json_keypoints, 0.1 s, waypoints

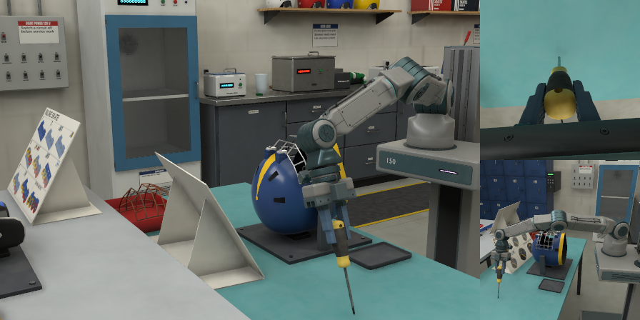R 758 208 907, 5 34 -94, -99 14 0, 32. Base. Camera 1641 933 1331, -63 -75 -22, -77 64 -1
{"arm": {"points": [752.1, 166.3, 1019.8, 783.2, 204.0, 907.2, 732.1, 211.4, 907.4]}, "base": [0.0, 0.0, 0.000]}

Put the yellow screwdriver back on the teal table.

{"arm": {"points": [750.0, 149.2, 1005.4, 779.0, 187.1, 892.8, 732.3, 194.0, 893.0]}}
